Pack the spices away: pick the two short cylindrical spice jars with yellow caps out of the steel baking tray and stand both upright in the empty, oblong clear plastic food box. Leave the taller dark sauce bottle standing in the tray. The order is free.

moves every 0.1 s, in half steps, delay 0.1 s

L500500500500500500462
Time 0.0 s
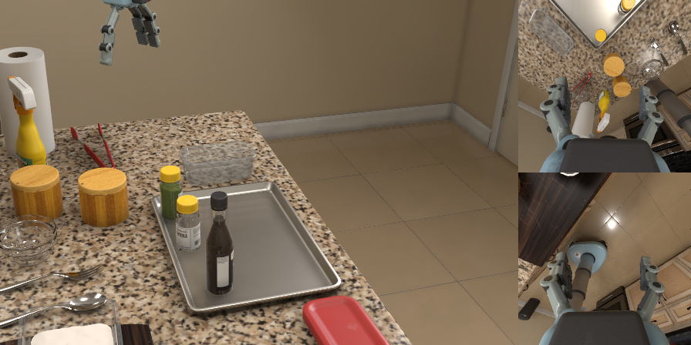C528 R390648378500600499453499412104e321609415 L443611566500600501453501412104e383539616

L504510502e488562502
L510528498499498497500
L516554492498492495500
L524576489496484490500
L529590488494476484500
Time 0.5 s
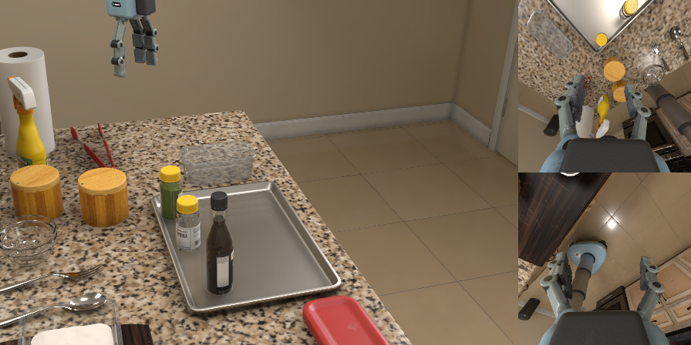C528 R390648378500600499453499412104e321609415 L446619566502600499457501410066e381557614

L531594489493472482500
L530594491493470480500
L530592491494470478500
L530592491496470479500
L530592491497474481500
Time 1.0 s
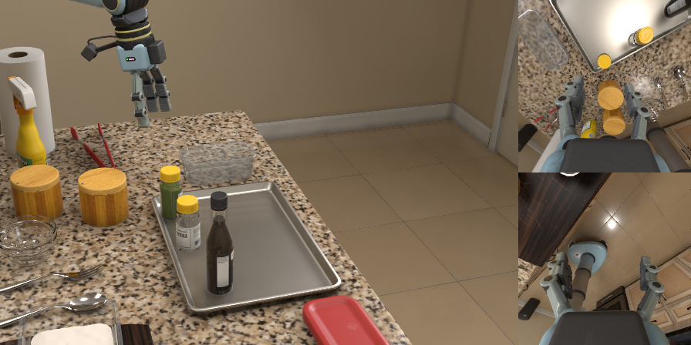C528 R390648378500600499453499412104e321609415 L454642564519598496479500402066e375580606

L525580491497482486500
L518560494499490491500
L510536498
L503516499
hold
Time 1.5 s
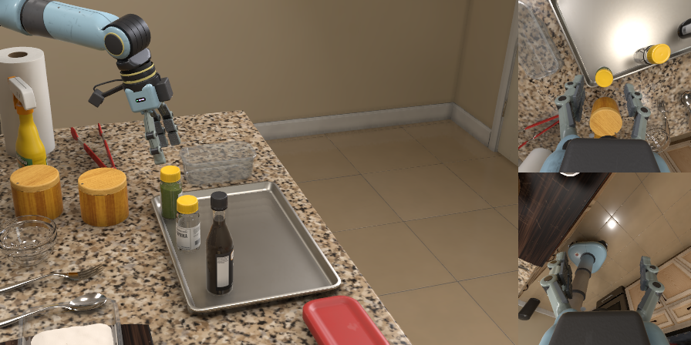C528 R390648378500600499453499412104e321609415 L459658562527596497490500400066e371595596

hold
hold
L500502500
L504516502
L506534500
L509546499
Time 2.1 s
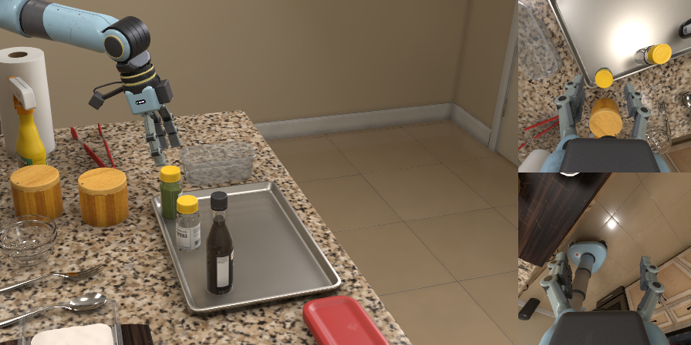C528 R390648378500600499453499412104e321609415 L459659562527596498490500400066e370596595

L507548499
L507540499
L504528500
L502514501
hold
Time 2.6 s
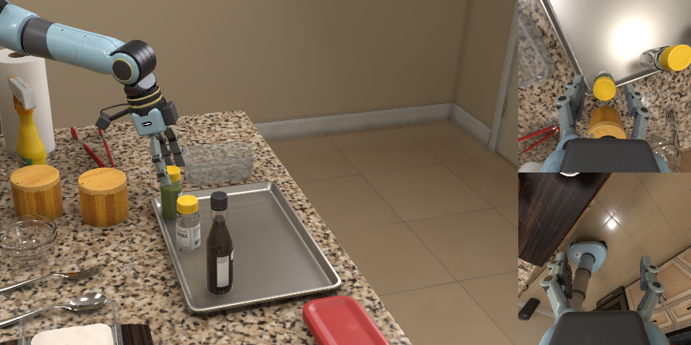C528 R390648378500600499453499412104e321609415 L461670562527596497490500400066e371602587

hold
L498498499498500499461
hold
hold
hold
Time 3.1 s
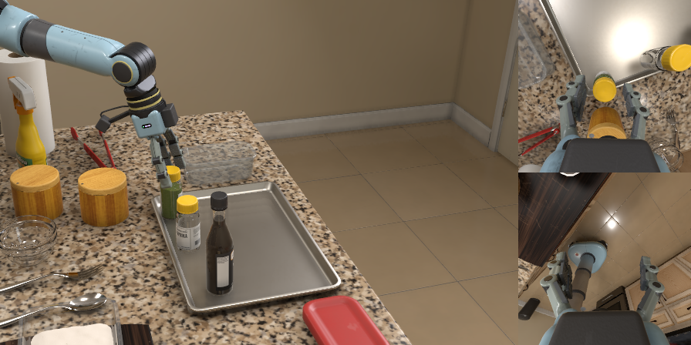C528 R390648378500600499453499412104e321609415 L461671562527596497490499400057e370602588

hold
hold
hold
hold
L500478500
L501452503
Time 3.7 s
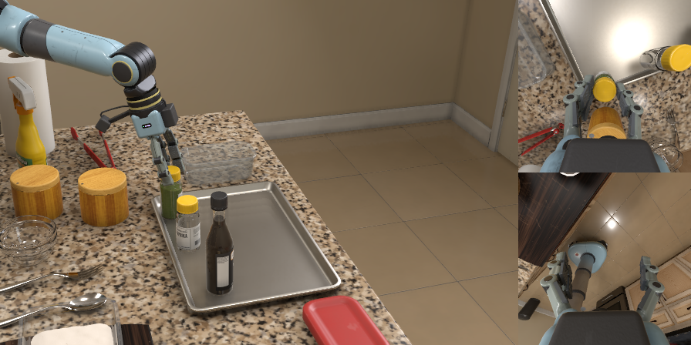C528 R390648378500600499453499412104e321609415 L461671562527596497490499400037e370602588

L505422515
L508410532
L517422562502500501500
L527446590
L533476607
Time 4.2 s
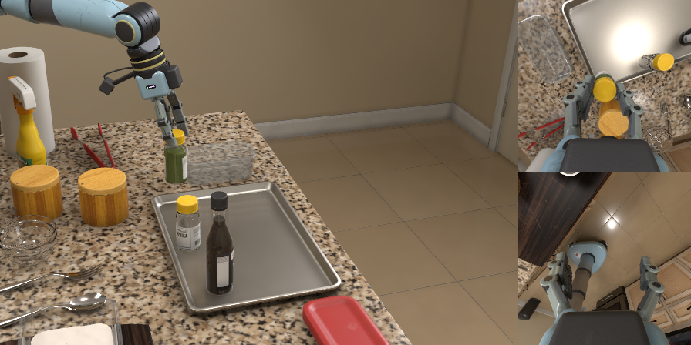C528 R390648378500600499453499412104e321609415 L463653570527596497490500400037e373591599

L535492612
L534502610
R498498499 L532502605
L526502583
L518500560
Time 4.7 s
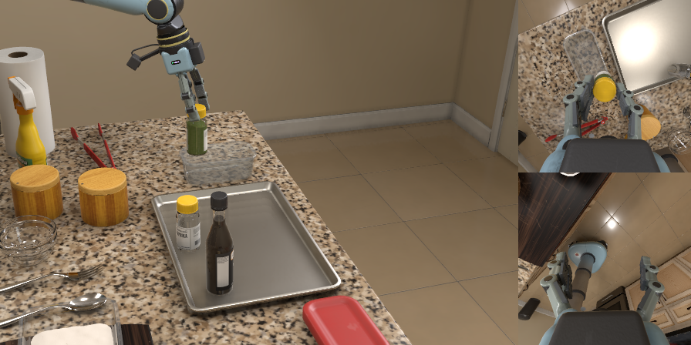C528 R390648378500600499453499412104e321609415 L472651598527596497490499400037e378580604

L509500530
hold
hold
hold
L498498499
